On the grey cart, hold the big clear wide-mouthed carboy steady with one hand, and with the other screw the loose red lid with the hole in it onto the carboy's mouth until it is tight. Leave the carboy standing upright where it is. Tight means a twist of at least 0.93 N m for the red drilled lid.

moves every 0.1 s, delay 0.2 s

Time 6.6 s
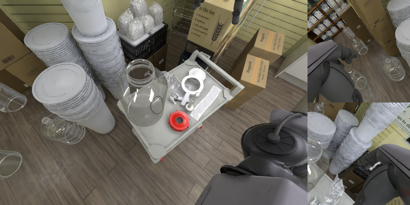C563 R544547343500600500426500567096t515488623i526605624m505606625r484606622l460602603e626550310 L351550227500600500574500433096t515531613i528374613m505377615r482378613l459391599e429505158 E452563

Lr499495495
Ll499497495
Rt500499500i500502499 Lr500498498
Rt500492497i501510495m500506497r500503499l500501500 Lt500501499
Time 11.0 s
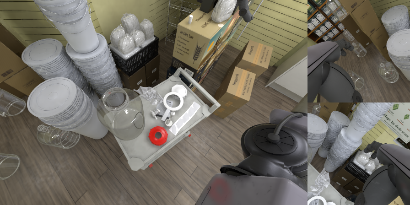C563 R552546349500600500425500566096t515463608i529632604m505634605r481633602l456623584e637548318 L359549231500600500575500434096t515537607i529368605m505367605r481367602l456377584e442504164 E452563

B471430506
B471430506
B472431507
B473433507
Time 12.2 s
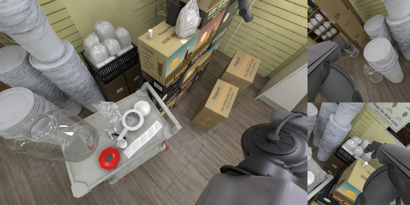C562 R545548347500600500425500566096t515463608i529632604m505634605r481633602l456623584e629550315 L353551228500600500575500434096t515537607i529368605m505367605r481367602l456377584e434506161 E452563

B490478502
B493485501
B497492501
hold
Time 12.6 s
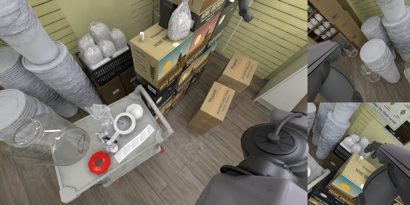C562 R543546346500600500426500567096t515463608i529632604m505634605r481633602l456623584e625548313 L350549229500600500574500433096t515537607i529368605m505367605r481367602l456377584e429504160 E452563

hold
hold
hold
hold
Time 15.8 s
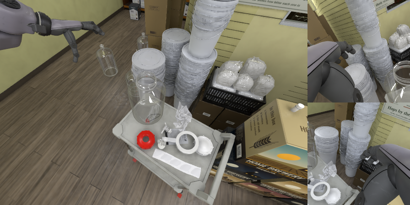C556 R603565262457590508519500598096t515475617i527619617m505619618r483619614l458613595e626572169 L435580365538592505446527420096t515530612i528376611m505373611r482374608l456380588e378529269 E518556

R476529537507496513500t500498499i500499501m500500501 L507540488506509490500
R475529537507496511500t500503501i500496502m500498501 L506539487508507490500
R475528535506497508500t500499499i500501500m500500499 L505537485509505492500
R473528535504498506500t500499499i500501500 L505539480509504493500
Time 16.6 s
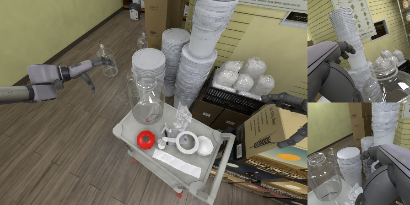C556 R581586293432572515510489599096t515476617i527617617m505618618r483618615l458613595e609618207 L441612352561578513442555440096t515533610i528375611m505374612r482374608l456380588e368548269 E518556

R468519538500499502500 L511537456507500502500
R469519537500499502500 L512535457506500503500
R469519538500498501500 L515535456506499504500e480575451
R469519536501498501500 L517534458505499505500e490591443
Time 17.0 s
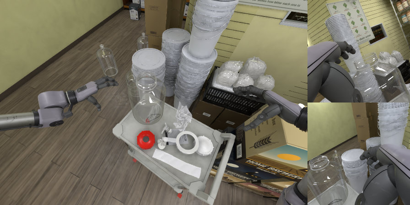C556 R568594308429569514509489599096t515476617i527617618m505618618r483618615l458613595e584629229 L445628335561576522442561446096t515533610i528375611m505374612r482374608l456380588e357568256 E518556

R468519536500499502500 L522533459504500507500
R468519536500499503500 L523531464503500509500
R468519537500499503500 L524529469502501510500
R468520537501500504500 L525527472500502512500
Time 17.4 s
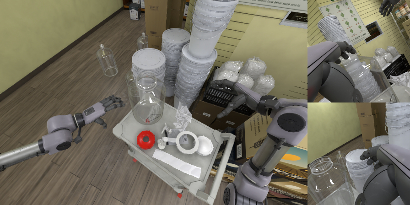C556 R555602323426566512507490599096t515476617i527617618m505618618r483618615l458613595e563631241 L453642318554580528438560450096t515533610i528375611m505374612r482374608l456380588e359607232 E518556

R469519537501500504500 L523525474498503513500
R469518537501500505500 L521524478497504514500
R469517537501500506500 L519524482496505515500
R469518537501500506500 L516523488494505516500
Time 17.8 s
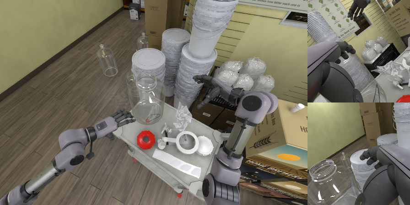C556 R541610339422562511506490599096t515476617i527617618m505618618r483618615l458613595e549628247 L462653306540588527427548452096t515533610i528375611m505374612r482374608l456380588e382637216 E518556

R469517537502500506500 L514523493493506516500
R468516537502500507500 L512523501491507516500
R470515534502500508500 L510522508490507516500
R473515530501501507500 L508517512491507514500
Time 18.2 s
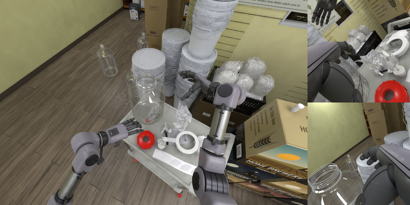C556 R527617354417554510505489599096t515476617i527617618m505618618r483618615l458613595e542622253 L468663302522596517415527455096t515533610i528375611m505374612r482374608l456380588e412653215 E518556

R477513525501502506500 L507512511492507512500
R481512519500502505500 L505508509493505509500
R488509514500502504500 L505504507494504506500
R494506508 L503502504497502504500
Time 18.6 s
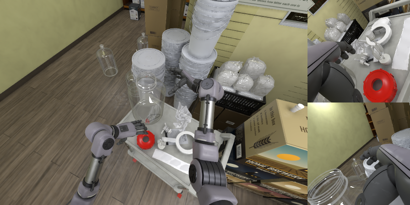C556 R515622365412546510506489599096t515476617i527617618m505618618r483618615l458613595e539615258 L470670305504600504408506462096t515533610i528375611m505374612r482374608l456380588e431656226 E518556

L501500502499501502500
hold
hold
hold
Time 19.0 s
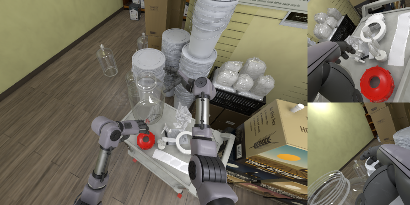C556 R513624368411543511507489599096t515476617i527617618m505618618r483618615l458613595e539613258 L471671307500600500406500465096t515533610i528375611m505374612r482374608l456380588e434655229 E518556

hold
R501500501
hold
hold
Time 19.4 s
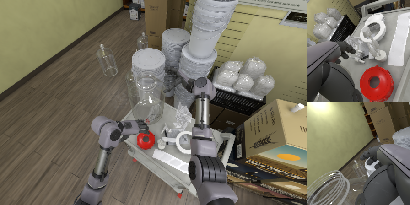C556 R513624368411543512507489599096t515476617i527617618m505618618r483618615l458613595e539613259 L471671307500600500406500465096t515533610i528375611m505374612r482374608l456380588e434655229 E518556

hold
L505511503
L510522507
L515532509
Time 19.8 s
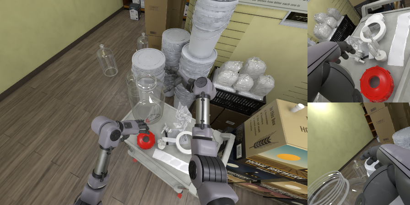C556 R513624368411543512508489599096t515476617i527617618m505618618r483618615l458613595e539613259 L471671307500600500406500465096t515533610i528375611m505374612r482374608l456380588e435655229 E518556

L517538511
L518542510
L518544509
L516542507501501500500
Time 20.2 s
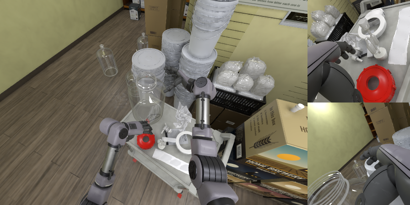C556 R513624368411543512508489599096t515476617i527617618m505618618r483618615l458613595e539613259 L478685311500600499406500465096t515533610i528375611m505374612r482374608l456380588e443655229 E518556

L514539505
L510533504
L507528503
L504522501
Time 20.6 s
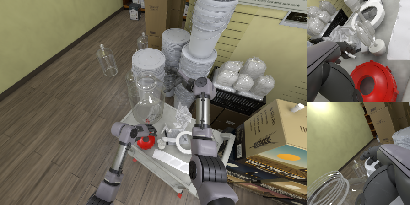C556 R513624368411543512508489599096t515476617i527617618m505618618r483618615l458613595e539613259 L484702314500600499406500466096t515533610i528375611m505374612r482374608l456380588e447654230 E518556

L502516500
L500509500
hold
hold
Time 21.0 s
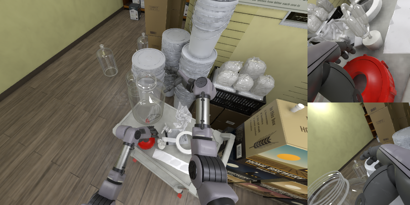C556 R513624368411543512508489599096t515476617i527617618m505618618r483618615l458613595e539613259 L485710314500600500406500466096t515533610i528375611m505374612r482374608l456380588e447654230 E518556

L500500500
Lt500498501i500502502m500501502r500503502l501502502
Lt500497504i499506504m500505504r501506505l501505505
Lt500492506i499509506m500508506r501509507l502508507
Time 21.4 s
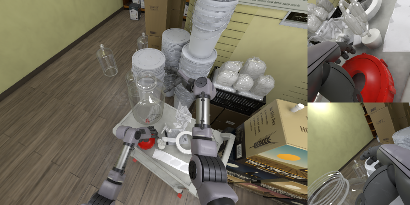C556 R513624368411543512507489599096t515476617i527617618m505618618r483618615l458613595e539613259 L485710314500600500406500466096t515533610i528375611m505374612r482374608l456380588e447654230 E518556

Lt500490506i499510507m500510507r501510507l502509508
Lt500499501i499511507m500511507r501511507l502510508
Lt500502498i499511507m500499499r501511506l502510507
Lt500495503i500501500m500502500r500502501l500501501
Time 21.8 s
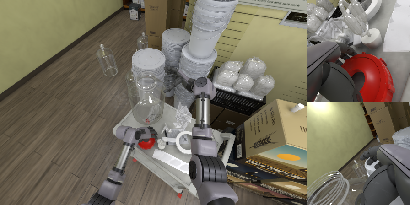C556 R513624368411543512507489599096t515476617i527617618m505618618r483618615l458613595e539613259 L485710314500600500406500466096t515528615i527384618m505380618r483385616l458390597e447654230 E518556

L499502499t499485507i500504500m500503500
Lt500488506i500501499m500504501
Lt500493503i500504501m500506502r500499500l500501500
Lt500492504i500505503m500507503r500502501l501502501
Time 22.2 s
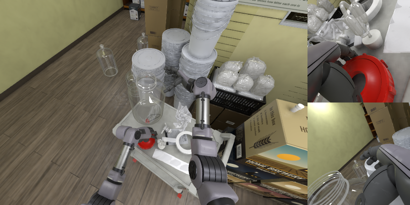C556 R513624368411543512507489599096t515476617i527617618m505618618r483618615l458613595e539613259 L485710314500600500406500466096t515525617i527386619m505382618r483389619l459392600e447654230 E518556

Lt500491504i500506502m500508503
Lt500489505
Lt500487505i500506502
Lt500486506i500505502
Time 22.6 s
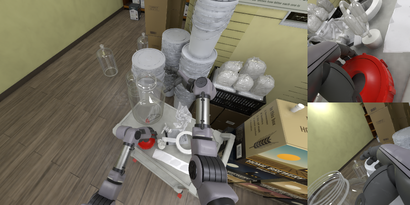C556 R513624368411543512508489599096t515476617i527617618m505618618r483618615l458613595e539613259 L486710314500600500406500465096t515526617i527387620m505383619r484390620l459394600e447654230 E518556

Lt500485506i500506502m500508502
Lt500484506
Lt500483506i500507502
L499499499t500482507i500508503m500509503
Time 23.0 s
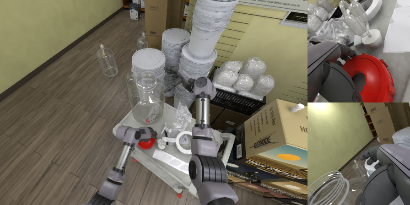C556 R513624368411543512508489599096t515476617i527617618m505618618r483618615l458613595e539613259 L485710314500600500406500465096t515525617i527388620m505383619r484390620l459394600e448654230 E518556

L498487499
L494473498499502501500t500481507i500509504m500511503
L487461496499504503500
L480454493498506505500i500510504
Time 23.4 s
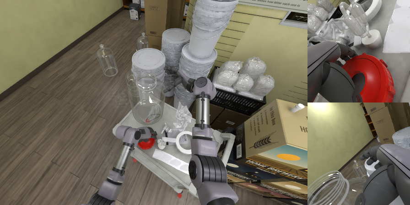C556 R513624368411543512507489599096t515476617i527617618m505618618r483618615l458613595e539613259 L485707314500600500406500466096t514524618i527387620m505382619r484390620l459394600e447654230 E518556

L480450492499505504500
L484447494500504502500
L491446495500501500500
L496444497501497498500
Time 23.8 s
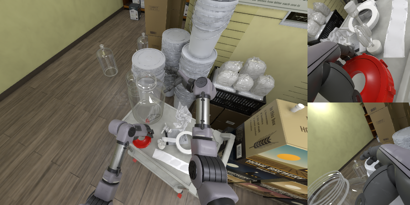C556 R513624368411543512507489599096t515476617i527617618m505618618r483618615l458613595e539613259 L477688311495600500404495472096t514524618i527387620m505382619r484390620l459394600e444655231 E518556

L500442500502494497500
L502444502502491496500
L501446506502487496500
L499452509501484497500
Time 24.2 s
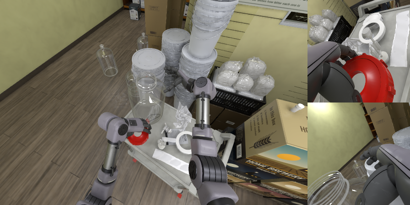C556 R513624368411543512507489599096t515476617i527617618m505618618r483618615l458613595e539613259 L476665310498600502405498467096t514524618i527387620m505382619r484390620l459394600e445654235 E518556

L497459512501481497500
L496468514500481498500t502482507i500510503m499512503
L495475515499480499500
L494480517499481500500
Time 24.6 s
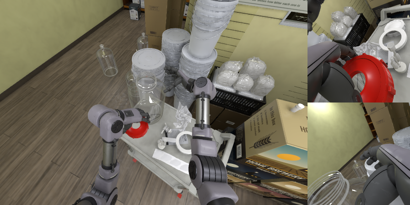C556 R513624368411543512508489599096t515476617i527617618m505618618r483618615l458613595e539613259 L476646314502600504416504446096t514524618i527387620m505382619r484390620l459394600e451651243 E518556

L494483516499481500500i500508502m499511502
L493483517499481500500
L493485516499481500500
L492485516499480500500
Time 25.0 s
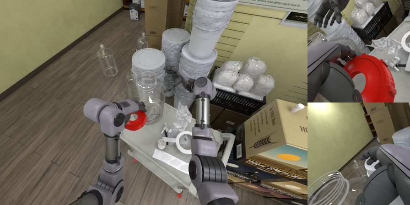C556 R513624368411543512508489599096t515476617i527617618m505618618r483618615l458613595e539613259 L473638321502600503434503425096t515525617i527388620m505384620r484390620l459394600e456648249 E518556

L493486516499480500500
L493486516499481501500t500481507i500508503m499511503
L493485516500481501500i500508503m499511503
L493485515500481501500i501508503m499511503
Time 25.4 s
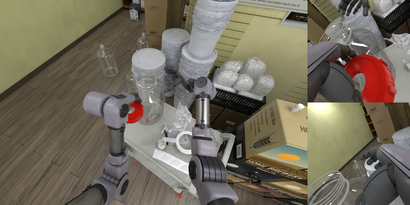C556 R513624368411543512508489599096t515476617i527617618m505618618r483618615l458613595e539613259 L470632328502600501458502409096t515525617i527388620m505384620r484390620l459394600e461643255 E518556

L494484514500481501500i500509503m499512502
L495483514500481501500i500509503m499512502
L496481514501481501500i501510503m499512502
L498479514501481501500t499483506i501509503m499512503
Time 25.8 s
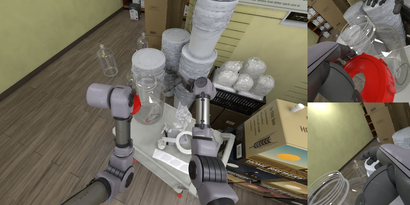C556 R513624368411543512508489599096t515476617i527617618m505618618r483618615l458613595e539613259 L467625334501600501484501401096t515524618i527388620m505383620r484390620l459394600e467638261 E518556

L504477515501482501500i501509503m499512503
L510476515500485500500i501509503m499512503
L515478514499491500500i501509503m499512503
L517483511498496500500t501483507i501508503m499512503
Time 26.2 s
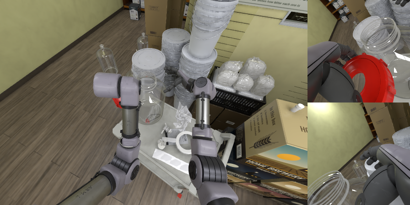C556 R513624368411543512508489599096t515476617i527617618m505618618r483618615l458613595e539613259 L468616340500600502511502401096t514524618i527388620m505383620r484390620l459394600e474630267 E518556

L512491506499499500500i501508503m499512503
L505497502i501508503m499511503
Li501508503m499511503
Li501508503m499511503
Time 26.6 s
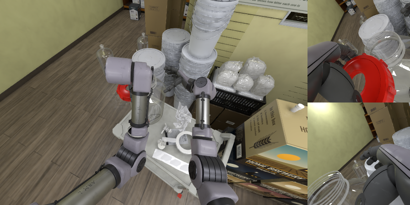C556 R513624368411543512508489599096t515476617i527617618m505618618r483618615l458613595e539613259 L473611343500600500517500401096t514526617i527389620m505384620r484390620l459394600e478625270 E518556

R499501500 Lt501482507i501508503m498511503
R490508500 Li501508502m498511502
R481515500500499500500 Li501508502m498511502
R477521499500498500500 Li501508502m498512502
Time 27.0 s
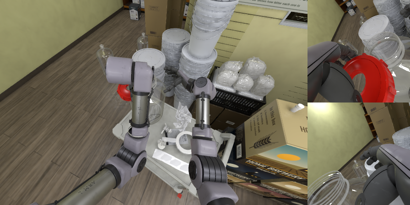C556 R513625368411544512508489599096t515476617i527617618m505618618r483618615l458613595e539613258 L473611343500600500517500401096t515525618i527388620m505383620r484390620l459394600e478625270 E518556

R480522500 Li501508503m498512502
R486521500 Li501508503m498512502
R492516500 Li501508503m498512502
R496509500 Li501508503m498512503
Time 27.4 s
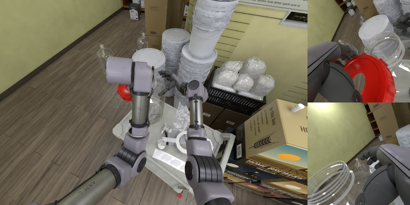C556 R504633368410543510506489599096t515476617i527617618m505618618r483618615l458613595e536613259 L473611343500600500517500401096t515525618i527388620m505383620r484390620l459394600e478625270 E518556

Li501508503m498512503
Li501508503m498512503
Li501508503m498512503
Li501508503m498512503
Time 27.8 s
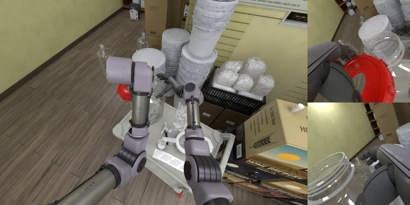C556 R503636368410543510506489599096t515476617i527617618m505618618r483618615l458613595e535613259 L473611343500600500517500401096t515525618i527388620m505383620r484390620l459394600e478625270 E518556

Li501508503m498512503
Li501508503m498512503
R499500500 Lt500483506i501508502m498512502
Li501509502m498512502
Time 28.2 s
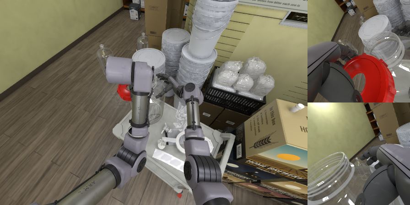C556 R503636368411544510506489599096t515476617i527617618m505618618r483618615l458613595e535613259 L473611343500600500517500401096t515525618i527388620m505383620r484390620l459394600e478625270 E518556

Li501508503m498512503
Li501508503m498512503
Li501508503m498512503
Rt500504501i500496503m500496503r500496502l501497503 Li501508503m498512503
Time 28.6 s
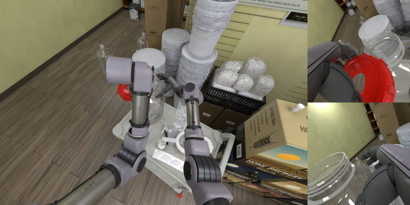C556 R503636368411544510506489599096t515476617i527617618m505618618r483618615l458613595e535613259 L473611343500600500517500401096t515524617i527388620m505384620r484390620l459394600e478625270 E518556

Rt500502501i500498501m500499500r500495503l501496503 Li501508503m498512503
R500500499t500506503i500496502m500498501 Li502508502m498512502
R500501499t500502501m500498501r500499501 Li502508502m498512502
R500504499i500498501m500499500r500499501 Li502508502m498512502
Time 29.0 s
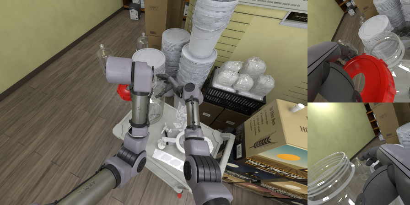C556 R503636368411544510506489599096t515478618i527614619m505616619r483615617l459610598e535613258 L473611343500600500517500401096t515524617i527388620m505384620r484390620l459394600e478625270 E518556

R500504500t500505501i500496501m500498500 Li502507503m498512503
R500504500t500510503i500494502m500498500 Li502507503m498512503
R499505499t500511503i500494502m500496502 Li502508503m498512503
R499507499t500506502i500497502m500498502 Li502508502m498512502
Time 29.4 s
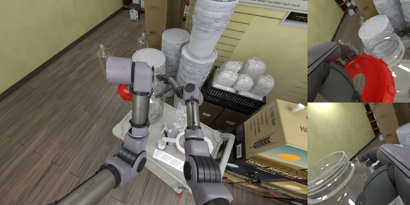C556 R503637368411544511506488599096t515483620i526610621m505614620r483616617l459609598e535613258 L473611343500600500517500401096t515524617i527388620m505384620r484390620l459394600e478625270 E518556

R499509499t499504501m500499501 Li502508502m498512502
R499509498i500501500 Li502508502m498512502
R498509497t498502500i500502499 Li502507503m498512503
R498510497t497500500i500503499 Li502507503m498512503
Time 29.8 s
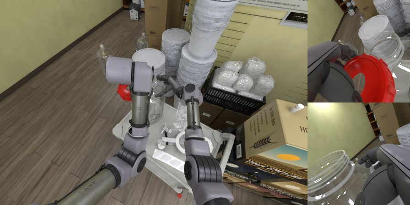C556 R503638368411544511506487599096t518486621i526607623m505612622r483617616l459609598e536613259 L473611344500600500517500401096t515525617i527389620m505384620r484390620l459394600e477625270 E518556

R498509497t497499500i500503499m500501500 Li502508503m498512503
R498509497t497498499i500503499 Lt500484506i502508502m497512502
Li502508502m497512502
Rt497498499m500501500 Li502507502m497512502
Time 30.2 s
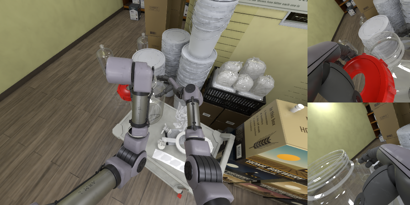C556 R503638368411544511506487599096t519484621i526610622m505612622r483617616l459609598e536613258 L473611344500600500517500401096t515525617i527388620m505384620r484390620l459394600e477625270 E518556

R498509497 L503500504500496500500i502507503m497512503
R498510497 L508501514499489501500i502507503m497512503
R498511497t496498500i500501500 L515502525499481502500i502507503m497512503
L519502533499475503500i502507502m497512502
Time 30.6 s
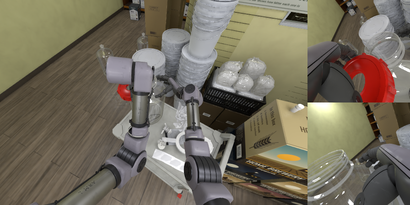C556 R503638368411544512506486599096t519483620i527611621m505613622r483617616l459609598e536613258 L474611345500600500521500402096t515525617i527389620m505384620r484390620l459394600e479623271 E518556

L521502536499472503500i502507502m497512502
L521502537499472503500i502507502m497512502
R498511496i500500499 L520502536499473502500i502507503m497512503
L517502531500477502500i502507503m497512503
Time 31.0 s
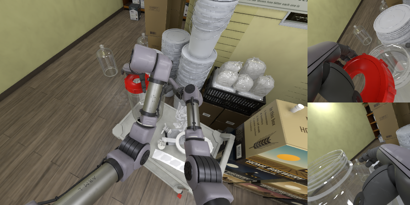C556 R503638368411544512506486599096t519481620i527612621m505613622r483617616l459609598e536613258 L482611358496600497554499416096t515525617i527389620m505384620r484390620l459394600e482611279 E518556

L512505522500483501500i502507502m497512502
L507512512500490501500i502507502m497512502
R497511495 L503513505500495500500i502507502m497512502
Li503507502m497512502
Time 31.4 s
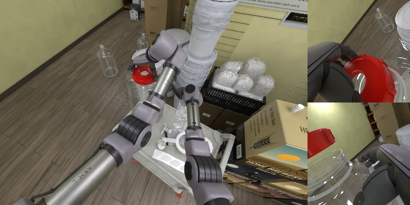C556 R503638368411544512506487599096t520481620i527612620m505613622r483617616l459609598e536613258 L488613370495600494576500435096t515525617i527389620m505384620r484390620l459394600e482595286 E518556

L500502500i503507502m497512502
Li503507503m497512503
Li503507503m497512503
R497512496t495500499 Li503507503m497512503
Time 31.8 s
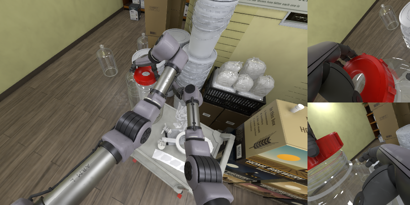C556 R503638368411544512506486599096t520481620i527612620m505613622r483617616l459609598e536613258 L489615371495600494578500437096t515525617i527389620m505384620r484390620l459394600e482595287 E518556

Li503507502m497512502
L499501498i503507502m497512502
Rt495501501r500497501 Li503507502m497512502
Rt495504501i500499501 Li503507502m497512502
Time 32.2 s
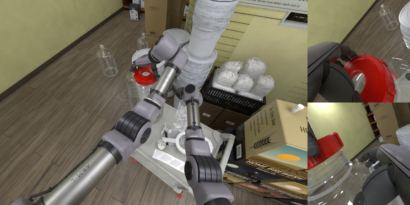C556 R503639369411544512506486599096t520481619i527612620m505613622r483618616l459609598e536613258 L489615371495600494578500437096t515525617i527389620m505384620r484390620l459394600e482595287 E518556

Ri500498501m500499500 Li503507502m497512502
Rt495503501i500499501r500498501 Li503507503m497512503
Rt494502501m500500499 L499501498i503507503m497512503
Rm500500501 L500503499i503507503m497512503
